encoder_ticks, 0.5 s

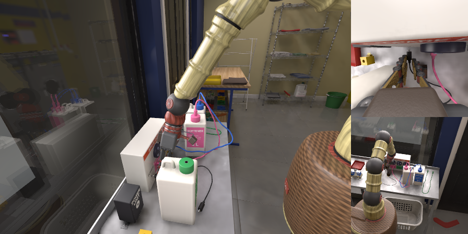R joints -9 28 31 89 37 26 -35, 641 169 67, 14 29 -95, 20 -94 -26, 14. Torso joints 294. Camera 383 574 539, 39 -81 -44, -91 -41 -5
1949,2367,2402,3057,2473,2343,1650,14,294

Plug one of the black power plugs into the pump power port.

1947,2379,2394,3045,2461,2343,1664,0,294
